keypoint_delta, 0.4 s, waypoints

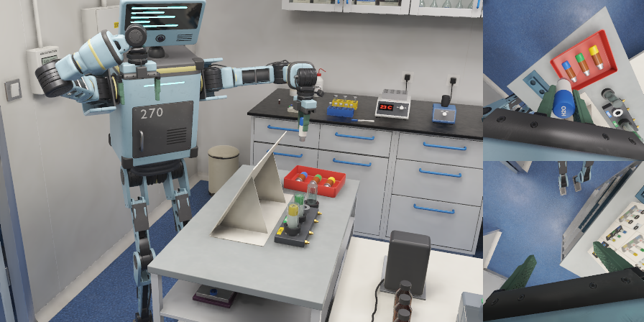R -335 409 1632, 0 100 0, 88 0 48, 110. L 262 602 1962, -1 100 1, 37 1 -93, 30. Base. Camera 840, 1 36 93, 100 -1 0

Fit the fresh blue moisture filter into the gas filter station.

R500499501500500498500501498 L544501489518501525485501475 B501500500
